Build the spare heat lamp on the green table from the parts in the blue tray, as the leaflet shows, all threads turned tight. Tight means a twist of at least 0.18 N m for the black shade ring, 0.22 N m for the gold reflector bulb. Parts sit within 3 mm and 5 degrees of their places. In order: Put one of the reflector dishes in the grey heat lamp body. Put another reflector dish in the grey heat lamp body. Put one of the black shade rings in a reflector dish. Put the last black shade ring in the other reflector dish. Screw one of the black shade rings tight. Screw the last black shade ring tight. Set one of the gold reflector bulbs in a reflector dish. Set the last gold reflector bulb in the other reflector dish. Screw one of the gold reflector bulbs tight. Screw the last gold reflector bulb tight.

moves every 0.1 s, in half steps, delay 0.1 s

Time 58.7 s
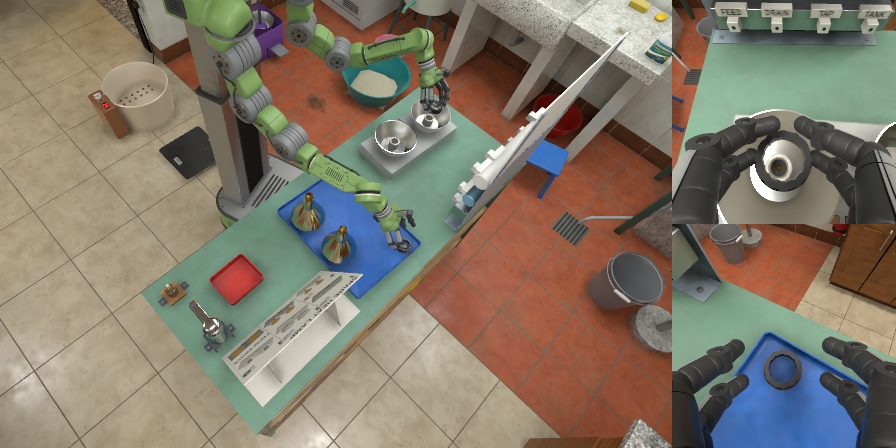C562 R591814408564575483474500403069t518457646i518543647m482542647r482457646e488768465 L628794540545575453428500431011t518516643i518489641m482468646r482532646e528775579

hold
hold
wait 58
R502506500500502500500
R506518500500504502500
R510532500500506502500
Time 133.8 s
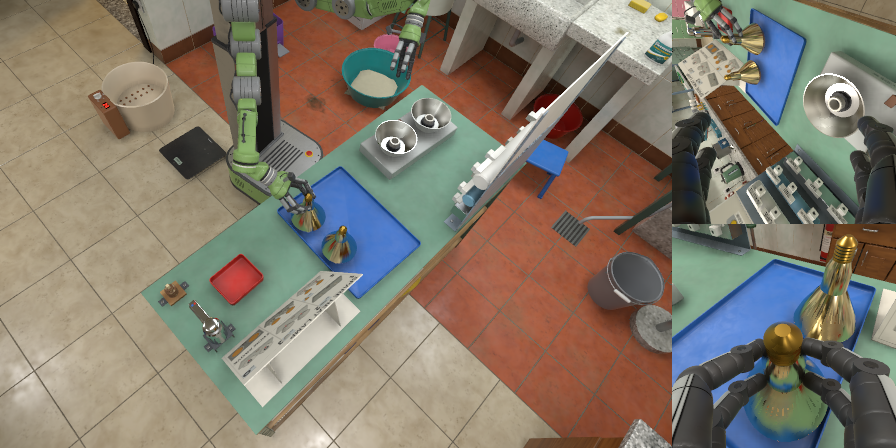C562 R505806431579558479474500404028t518479646i518522646m482525647r482476647e449773521 L581754537481567428533573560126t518575647i518426647m482426647r482574647e535748618

R508458510508504492500t500514495i500481493m500479492r500520493 L465520433502498512500
R519452524524508485500t500515495i500479493m500477492r500522492 L458522423502498514500
R535454539541512475500t500516494i500478492m500476491r500523491 L458522423500496514500
R555464557561516463500t500517493i500477491m500475490r500524490 L467518439500496510500
R570478572579518454500t500518493i500476490m500473489r500525489 L477512459500498506500
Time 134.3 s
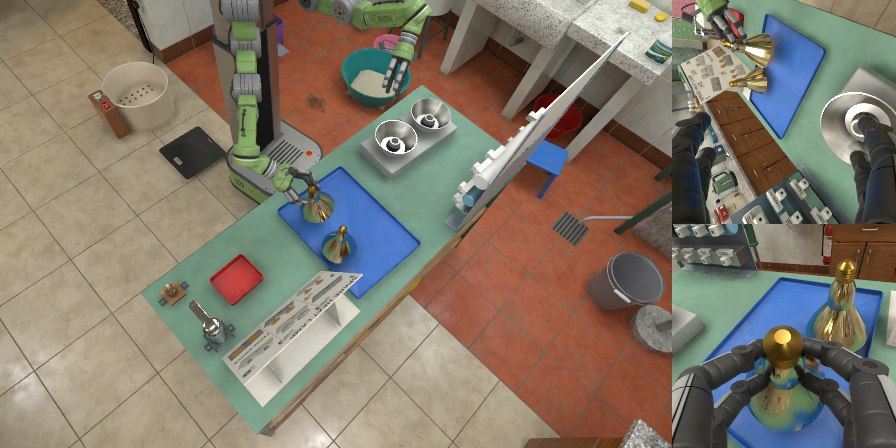C562 R510797436584552483469520407027t518479646i518521646m482523646r482477646e449770523 L572759519475566429524575561126t518575647i518426647m482426647r482574647e534749610

R578486582591516452500i500475490m500472489r500527489 L488506482
R580488584599510452500t500519493i500474489m500471488 L496500498498500502500
R582490586603504456500t500520492i500472488m500470487r500528488
R582492584603496460500t500521491i500471487m500469486r500529487
R584492584605488466500i500470487m500467485r500530486
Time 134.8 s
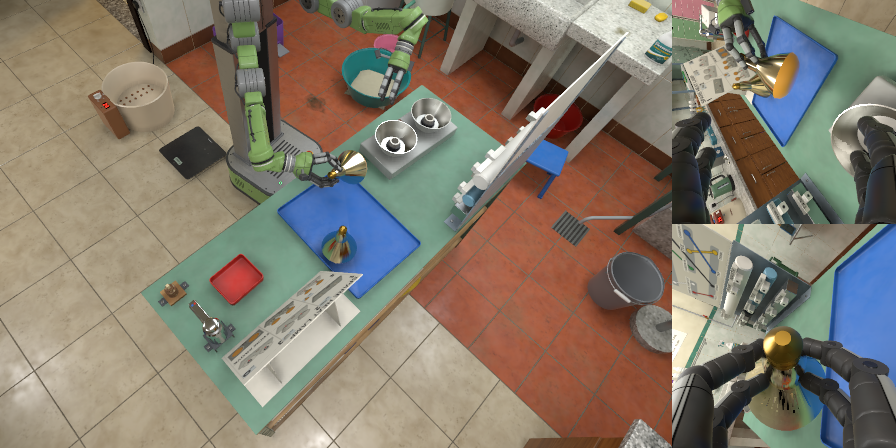C562 R531792456598520503483590460026t518480646i518521646m482523646r482478646e452771529 L569761513473565429521576561126t518575647i518426647m482426647r482574647e534750608

R582492582605482470500 L500500502
R576492578597478474500
R568492572587474478500 Le510536490
R555492557568476484500 Le510536490
R539496541548482489500
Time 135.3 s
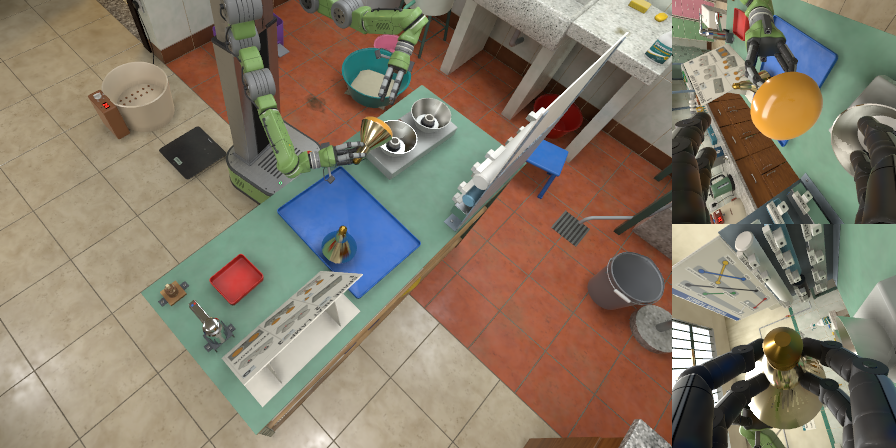C562 R552789477596483520506588547026t519480646i518521646m482523646r482478646e459772529 L569761513474565428521576561126t518575647i518426647m482426647r482574647e535750607

R520498522524490495500
hold
hold
hold
L502504494500502502500
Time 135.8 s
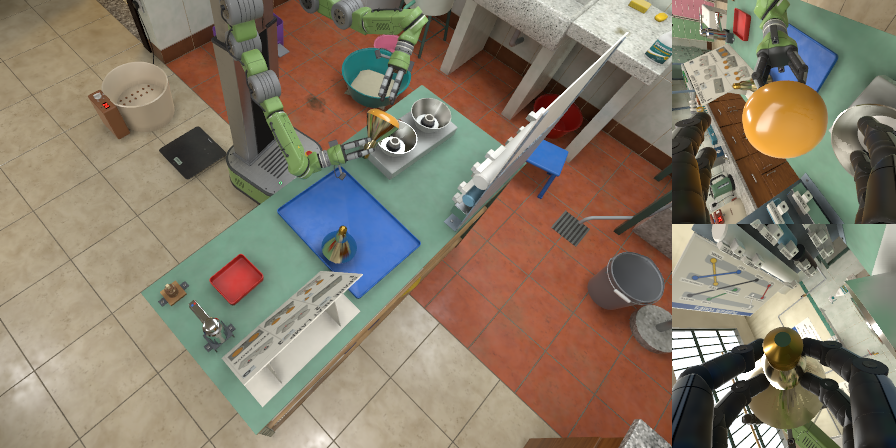C562 R557789482593473524505575566026t519480646i518521646m482523646r482478646e463773528 L569761513474565428521576561126t518575647i518426647m482426647r482574647e535751607

L508512486500506506500
R500498502 L513522474500512510500
L511530464500514512500
L501534460500510510500
L489534460
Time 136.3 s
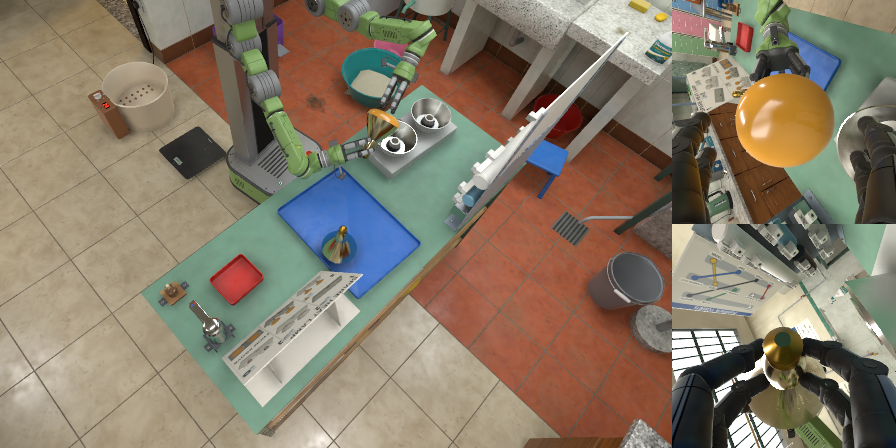C562 R557789482594474524505575565026t519480646i518521646m482523646r482478646e463773528 L571767506463563432520578560126t518575647i518426647m482426647r482574647e540749602

L481530466
L481524474500500500500t500497500i500503500m500503500r500497500
L486516484t500491500i500508500m500509500r500491500
L494510492t500488500i500511500m500511500r500489500
Lt500492500i500505500m500505500r500495500
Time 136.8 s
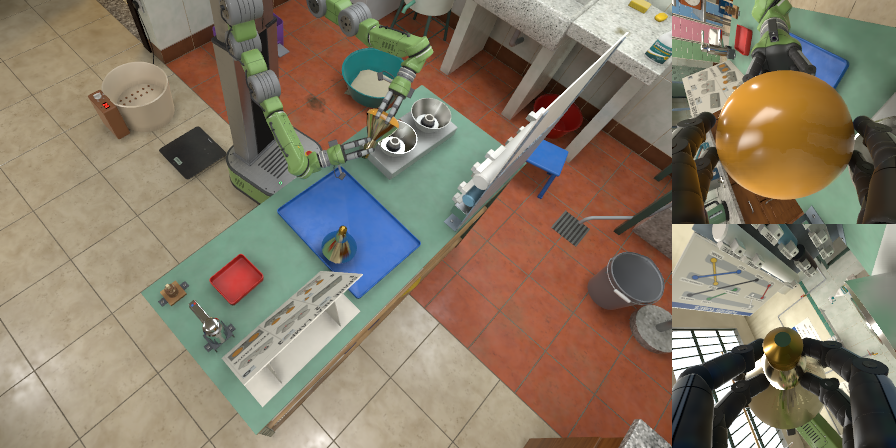C562 R557789482593474524505576565026t519480646i518521646m482523646r482478646e463773528 L568774498461562433520578560120t518568647i518432647m482432647r482568647e541750597

L498498502t500497501i500507502m500506502r500494502
Lt500489503i500520504m500520504r500481504
Lt500479504i500533504m500533504r500468504
Lt500478504r500467503
Lt500478503
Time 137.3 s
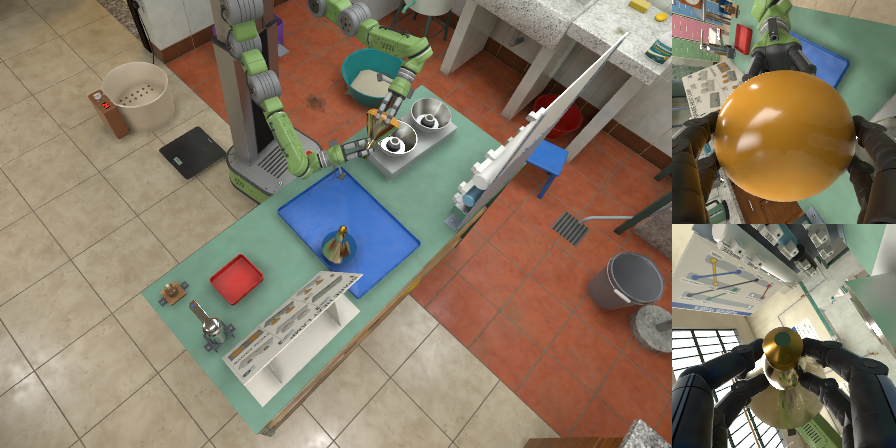C562 R557789482593474524505576565026t519480646i518521646m482522646r482478646e463773528 L568774498461562432520578560112t519566648i518438648m482438648r482564648e541750597

Rt500517493i500477491m500474489r500524490 Li500530502
R500498504502500500500t500506499i500492498m500491498r500509498 Lm500530502
Rt500499500i500501500m500501500r500499500
Rt500499500i500501500m500501500
R496498502t500499500i500501500m500502500r500498500
R486500500t500498500i500502500m500502500r500498500
R472506495t500494500i500506500m500505500r500495500
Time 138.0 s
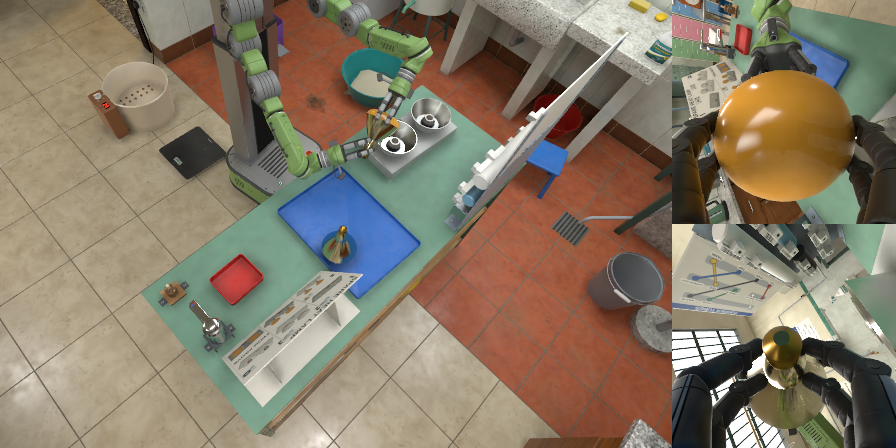C562 R557789482593473524505575566031t519477647i518524646m482525647r482476646e462773528 L568774498461562432520578560112t519565648i518437648m482437648r482564648e541750597

R452510489498502500500t500487499i500512500m500510500r500489500
R440512479494504502500t500484499i500516500m500514500r500486500 L502496504
R441508461488512504500t500489500i500511500m500510500 L508492508508496498500
R449500441478522510500t500496501 L516486516518492496500
R464490419464534517500 L531474525534484495500
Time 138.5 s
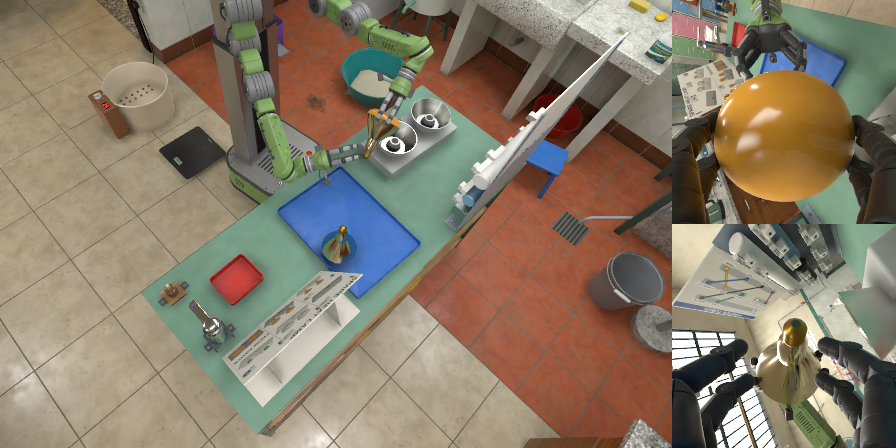C562 R544792475595477519507579561063t519460646i518539647m482538647r482462647e458774528 L569773499462565434519575563112t519565648i518437648m482438648r482564648e541749596

R478484401453542525500m500501500 L545468533550478493500
R490484388443548535500 L549466531562470487500e521422448
R499486380437552543500 L547474527570464482500e518432430
R503492382431552552500 L542488521568460480500e510438426
R504494390431548562500e506482504 L534500519563462477500e504446430
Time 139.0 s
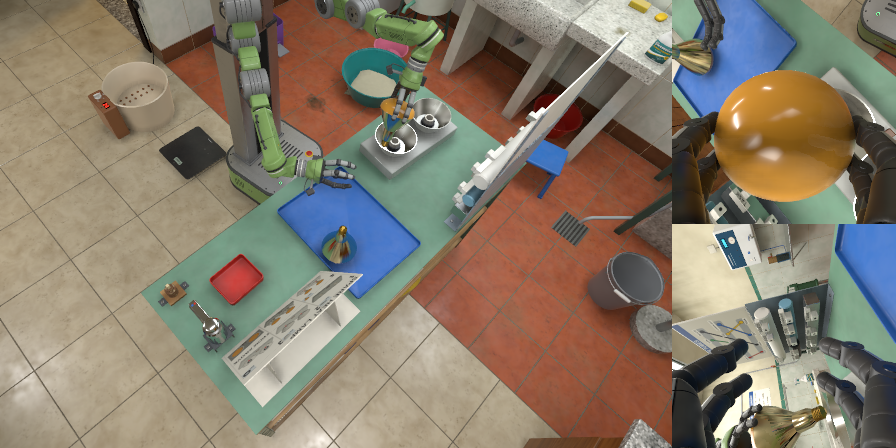C562 R540790445598507484496599515063t519460647i518540646m482539647r482461646e455771528 L581768507483594469504532595112t519565648i518437648m482438648r482564648e545733586

R500492406432542573500e518466502 L524510521548470479500e499464446
R494490420436538577500 L518512520532478485500
R489482438444530579500e516474502 L512506516516488490500e500494480
R487486452452524581500e534460495 L504506512508494494500e502508488
R485482454458522583500e542456483 Le502508492
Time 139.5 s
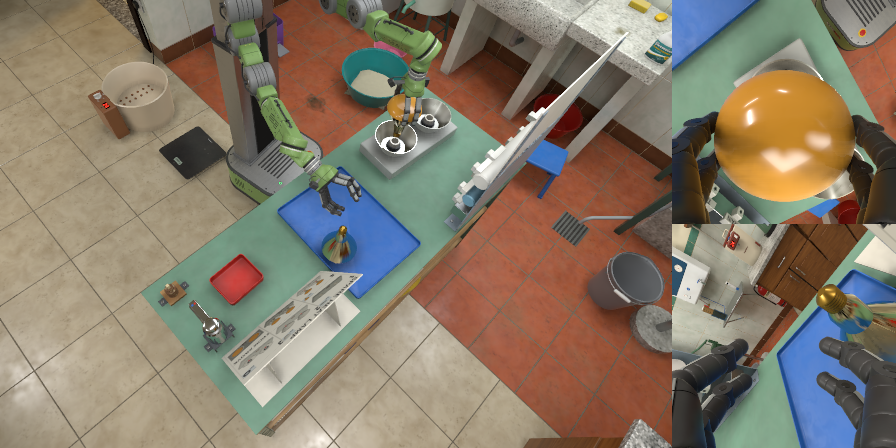C562 R538790421569543442434570474063t519460647i518540646m482539647r482460646e459764528 L587771511499600499486501599112t519565648i518437648m482438648r482564648e546724575

R487482454464518587500e553460473
R485492460472516581500 L498504504
R491486468481512564500
R494490482489508542500
R498492494494506522500
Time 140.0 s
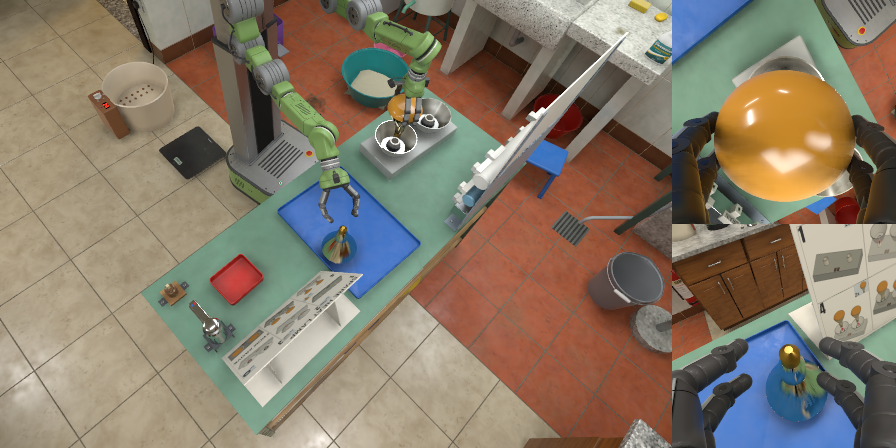C562 R533787409526557422404507473064t519460647i518540646m482539647r482460646e470755522 L588771511500600500485500599112t519565648i518437648m482438648r482564648e545726574

R498496502498502508500
hold
hold
hold
hold
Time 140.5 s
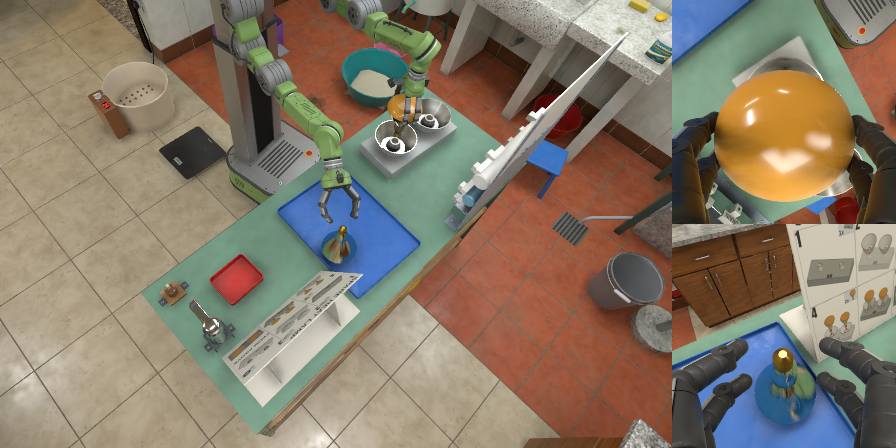C562 R532787409521558421403501474064t519460647i518540646m482539647r482460646e473754521 L588771511500600500485500599112t519565648i518437648m482438648r482564648e545726574

hold
R500496504
R500494506 L498496508
hold
hold
